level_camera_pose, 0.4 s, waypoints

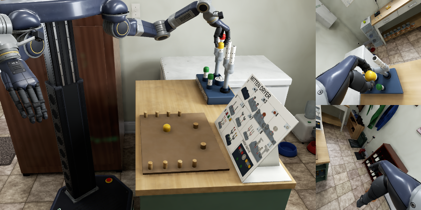R -342 386 683, 0 100 0, 69 0 -72, 96, tips 15 -12 123, 21 106 124, 4 106 125, -13 107 122, -28 104 102. L 330 426 1441, 0 100 0, -91 0 -42, 27, tips 15 -25 125, 23 -68 125, 6 -67 125, -10 -43 56, -22 -42 51. Base. Camera 756, 0 48 88, 100 -1 0
R414596421500600500569500428096t500500500i500500500m500500500r500500500l500500500 L582606610500600500409500458027t500500500i500500500m500500500r500500500l500500500 B500500500

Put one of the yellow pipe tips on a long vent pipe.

L595594623501600500413501451012t501485496i499507498m500505498l501500500
